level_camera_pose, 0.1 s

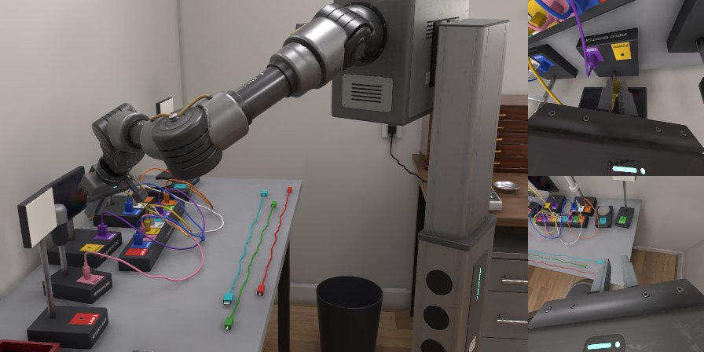R 80 281 1892, -69 71 -17, -24 0 97, 20. L -403 491 1282, -48 81 34, -60 -2 -80, 12. Base. Camera 625, 0 31 95, 100 2 0
R520570723431571483476500597020 L399623570452581534440498420012 B500500500

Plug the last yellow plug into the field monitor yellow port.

L397634571451582531447500415000
